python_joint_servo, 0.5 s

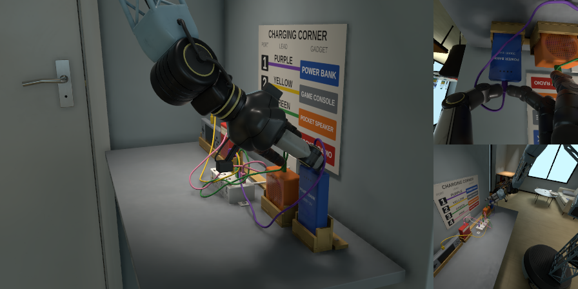R joints -41 60 -31 108 -23 -43 -51, 850 265 159, 73 33 -60, -41 91 -1, 5, tips 0 -17 159, 30 98 175, 0 11 161, -30 98 175. Torso joints 632. Camera 773 -483 393, -11 96 -27, 99 11 -2
arm.servo_j([-0.722, 1.049, -0.547, 1.885, -0.396, -0.744, -0.898])
arm.gripper.move(0.005)
arm.move_thumb(0.000, -0.017, 0.159)
arm.move_index(0.030, 0.098, 0.175)
arm.move_middle(0.000, 0.011, 0.161)
arm.move_ring(-0.030, 0.098, 0.175)
torso.move(0.632)

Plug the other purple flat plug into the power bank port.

arm.servo_j([-0.721, 1.048, -0.546, 1.884, -0.400, -0.741, -0.897])
arm.gripper.move(0.025)
arm.move_thumb(0.000, -0.024, 0.158)
arm.move_index(0.030, 0.125, 0.157)
arm.move_middle(0.000, 0.022, 0.160)
arm.move_ring(-0.030, 0.125, 0.157)
